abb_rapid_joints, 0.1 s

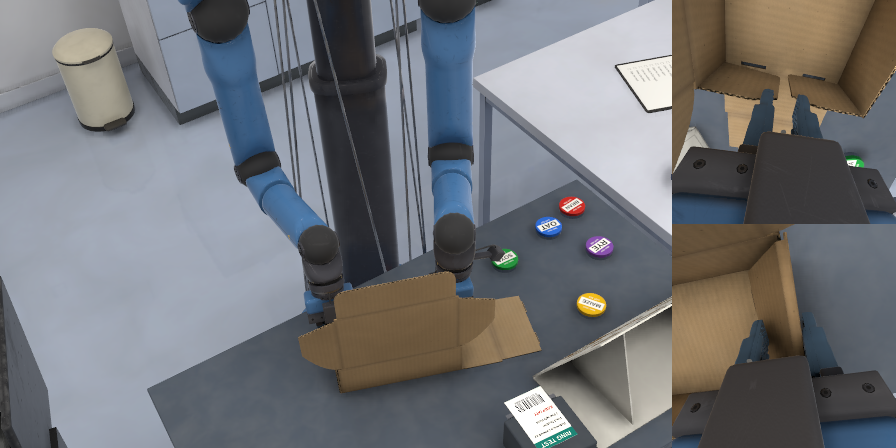R joints -27 -1 104 -6 -82 17, 469 -40 53, 36 8 -93, 17 -98 -1, 38. L joints -3 0 110 1 -111 -75, 424 191 81, -1 -1 -100, -98 -19 1, 23. Torso joints 704. Base. Camera 1525 112 1412, -72 -8 -69, -1 99 -11
T_ROB_R: MoveAbsJ [-27.2,-0.8,103.7,-5.6,-82.2,17.1], vmax, fine, tool0;
T_ROB_R: g_MoveTo 37.9;
T_ROB_L: MoveAbsJ [-3.3,0.3,110.4,1.0,-111.3,-75.2], vmax, fine, tool0;
T_ROB_L: g_MoveTo 23.0;
Set_torso [703.5];
Set_base [0.0,0.0,0.0];

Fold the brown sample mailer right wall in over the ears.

T_ROB_R: MoveAbsJ [-27.3,-0.4,100.7,-6.2,-80.0,17.3], vmax, fine, tool0;
T_ROB_R: g_MoveTo 21.8;
T_ROB_L: MoveAbsJ [-3.3,0.1,108.1,0.7,-109.7,-75.5], vmax, fine, tool0;
T_ROB_L: g_MoveTo 26.3;
Set_torso [702.2];
